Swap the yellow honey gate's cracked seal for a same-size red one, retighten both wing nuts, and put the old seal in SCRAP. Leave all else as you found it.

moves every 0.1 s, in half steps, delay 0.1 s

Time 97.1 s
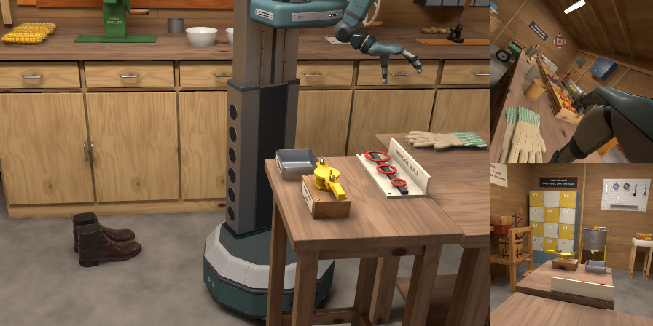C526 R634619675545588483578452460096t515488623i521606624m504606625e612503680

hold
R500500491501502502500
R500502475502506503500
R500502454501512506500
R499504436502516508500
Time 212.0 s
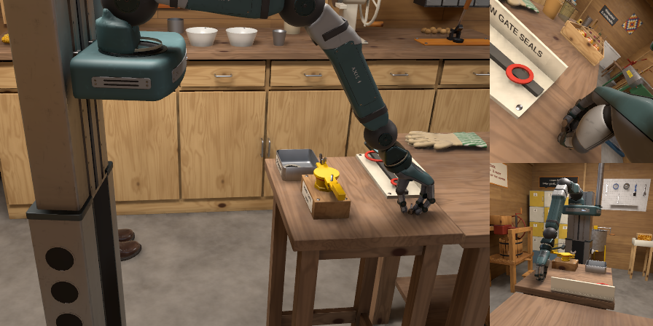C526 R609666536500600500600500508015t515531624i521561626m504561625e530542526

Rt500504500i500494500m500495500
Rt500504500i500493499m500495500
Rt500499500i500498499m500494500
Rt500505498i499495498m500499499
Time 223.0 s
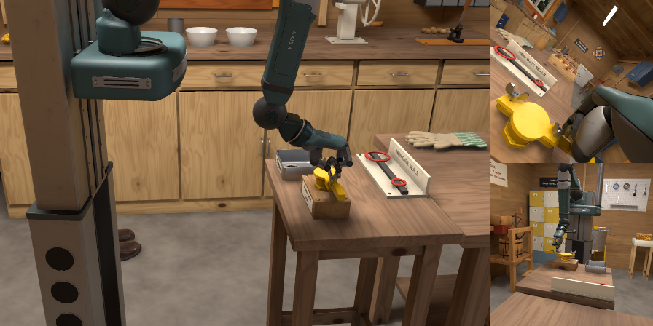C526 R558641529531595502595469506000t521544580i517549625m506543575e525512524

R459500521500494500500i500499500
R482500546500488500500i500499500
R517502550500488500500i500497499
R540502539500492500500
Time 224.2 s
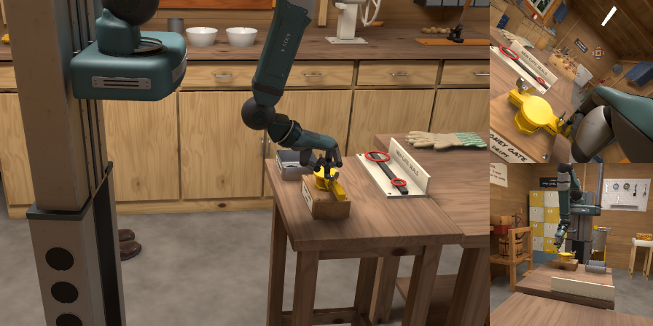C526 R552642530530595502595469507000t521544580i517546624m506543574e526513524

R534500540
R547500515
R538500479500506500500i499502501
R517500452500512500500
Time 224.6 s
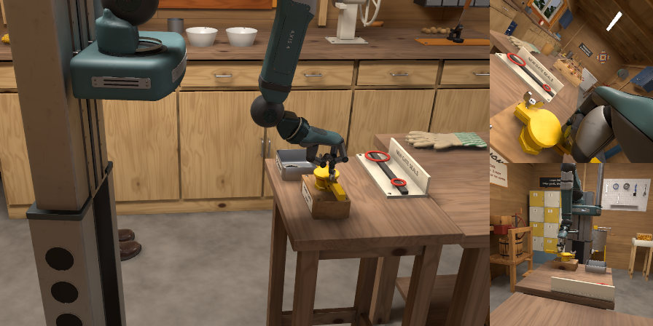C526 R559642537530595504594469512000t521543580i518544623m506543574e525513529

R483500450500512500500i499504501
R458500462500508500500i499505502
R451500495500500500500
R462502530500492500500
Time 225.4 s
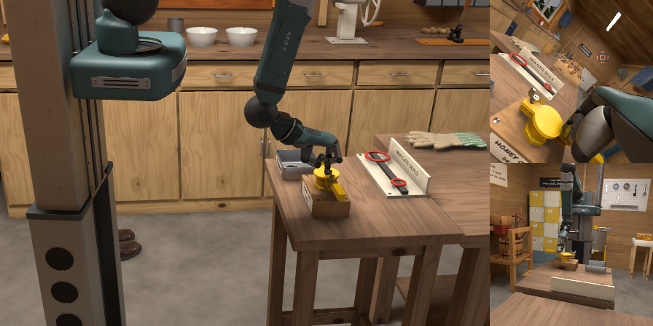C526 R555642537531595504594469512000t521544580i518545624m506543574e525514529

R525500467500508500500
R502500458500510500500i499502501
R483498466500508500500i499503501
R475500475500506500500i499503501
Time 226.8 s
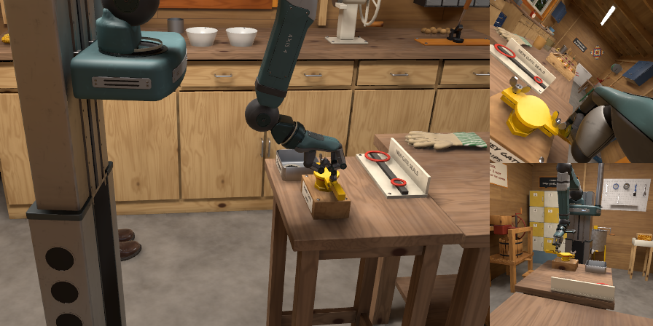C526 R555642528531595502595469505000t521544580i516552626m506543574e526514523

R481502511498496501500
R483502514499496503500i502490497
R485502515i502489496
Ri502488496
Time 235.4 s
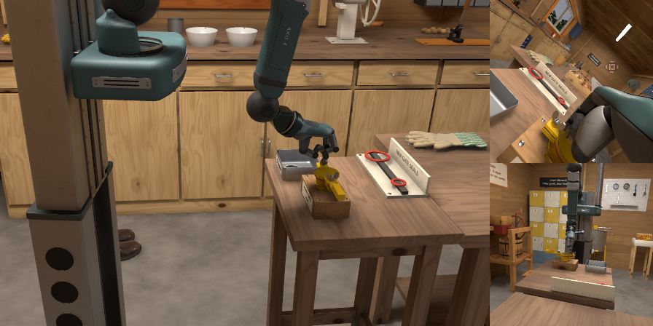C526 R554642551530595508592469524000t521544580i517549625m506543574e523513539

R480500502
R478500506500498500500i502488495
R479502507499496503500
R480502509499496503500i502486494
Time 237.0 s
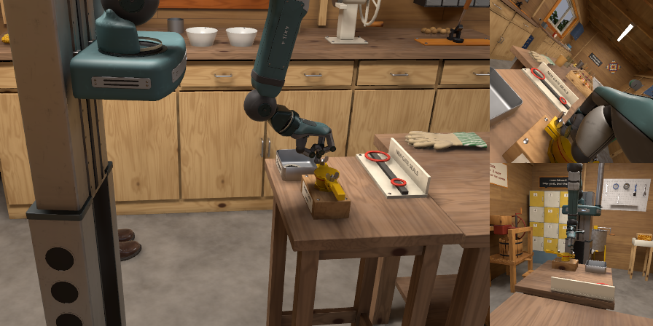C526 R552641551530595508592469525000t521543580i519537620m506543574e523512539

R499470498500500500500i498507504
R500462496499502503500i499507504
R500456491498502505500i499504502
R502456478496506514500i499503501
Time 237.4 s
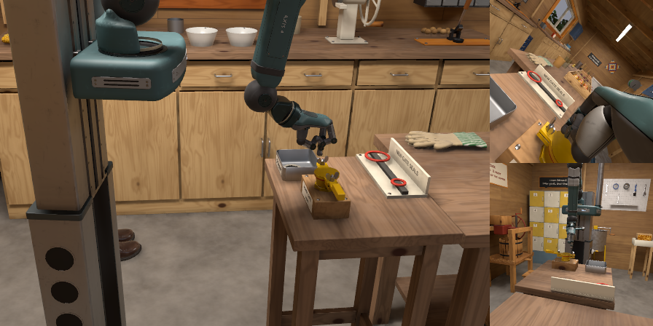C526 R552635551529595507592470524000t521543580i518543623m506543574e520505538

R504458466496508521500i499503501
R503462460494510526500
R503468457494510526500
R504474461495510524500i500502501
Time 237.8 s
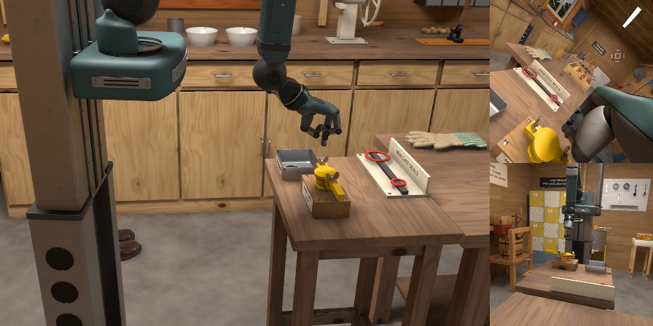C526 R552626544516599503597483520000t521544580i518545624m506543574e513491532

R505478468497508520500
R502484476499506514500
R502490483499504510500
R501496490
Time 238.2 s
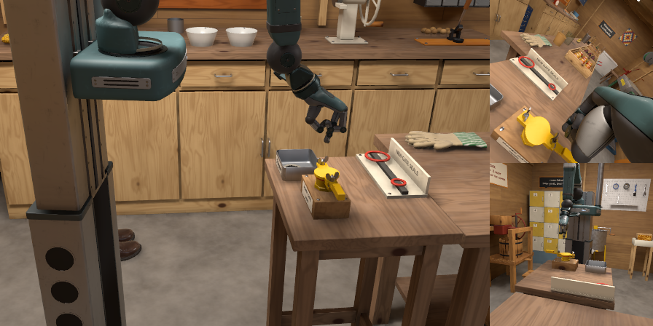C526 R552621538502600500599498514000t521544580i518547624m506543574e507483527

hold
R499500498
hold
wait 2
Rt500501503i499504501m500500501
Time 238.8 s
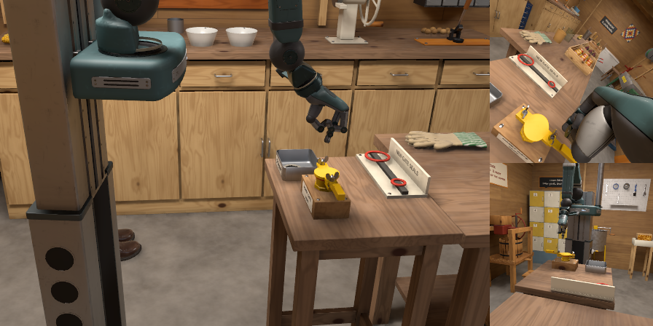C526 R552621536500600500599500513000t521544580i518547624m506543574e506482527

Rt499498520i498520504m500502513
Rt496479539i500540504m499512534
Rt495455538i503548499m498542545
Rt496451522i505537496m499554534
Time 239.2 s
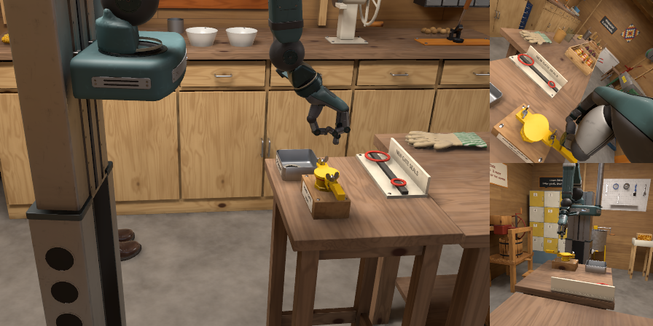C526 R552621536500600500599500513014t519534612i516577629m505549601e506482527

Rt498464504m500543514
Rt499483498m500525502
Ri501503499m500512500
hold
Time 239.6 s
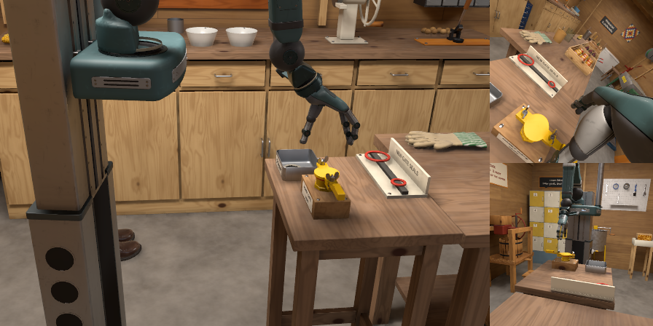C526 R552621536500600500599500513096t515489623i521604625m504602625e506482527

Rt500499500
hold
hold
hold
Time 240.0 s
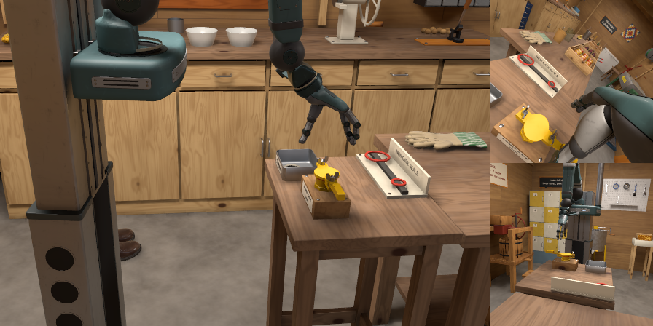C526 R552621536500600500599500513096t515488623i521605624m504606625e506482527

hold
hold
hold
hold
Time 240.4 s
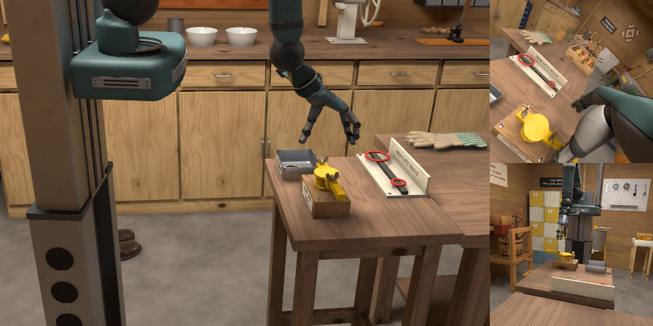C526 R552621536500600500599500513096t515488623i521605624m504606625e506482527

done
